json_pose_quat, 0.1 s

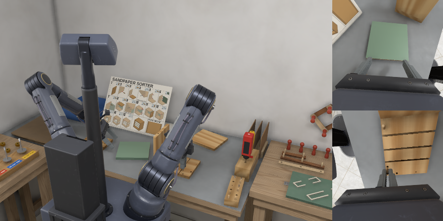R 382 -176 64, -1 0 -100, 100 0 -1, 6. L 428 246 62, 25 -56 -79, -91 -41 0, 90. Base. Camera -899 -705 1019, 81 39 -43, 43 -90 0
{"right": {"position": [0.382, -0.176, 0.064], "rotation": [0.003, -0.707, -0.707, 0.002], "gripper": 0.006}, "left": {"position": [0.428, 0.246, 0.062], "rotation": [0.178, 0.793, -0.515, 0.272], "gripper": 0.090}, "base": [0.000, 0.000, 0.000]}

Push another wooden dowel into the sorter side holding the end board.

{"right": {"position": [0.382, -0.177, 0.062], "rotation": [0.003, -0.707, -0.707, 0.001], "gripper": 0.000}}
